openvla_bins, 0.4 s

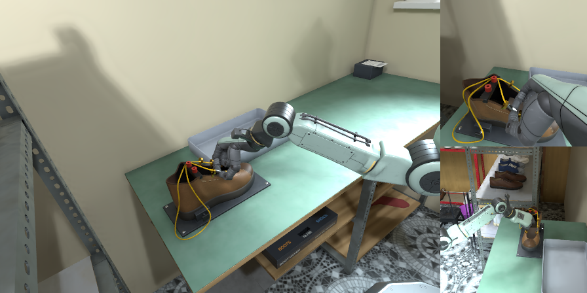R -1 88 796, -32 90 30, -43 -42 80, 0, tips 22 43 129, 25 65 131, 8 52 80, -13 50 71. Base. Camera 622, -13 -83 -55

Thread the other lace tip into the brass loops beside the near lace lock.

132 130 132 133 130 119 0 128 128 128 128 128 128 128 128 128 128 128 128 128 128 128
